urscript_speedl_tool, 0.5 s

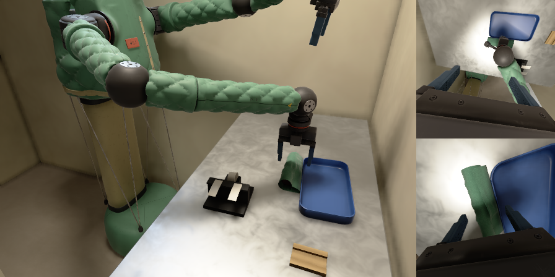R 271 515 797, 0 100 1, 92 0 -40, 85. L 310 126 843, -12 98 15, -46 8 -88, 110. Base. Camera 579, -2 47 88, 100 4 0

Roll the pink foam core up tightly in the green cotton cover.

speedl(in_tool([-0.001, 0.014, 0.052, 0.00, -0.02, 0.00]), a=5) # right
rq_move(59) # right
speedl(in_tool([0.000, 0.000, 0.000, 0.00, 0.00, 0.00]), a=5) # left
rq_move(0) # left
set_base([0.000, 0.000, 0.000])
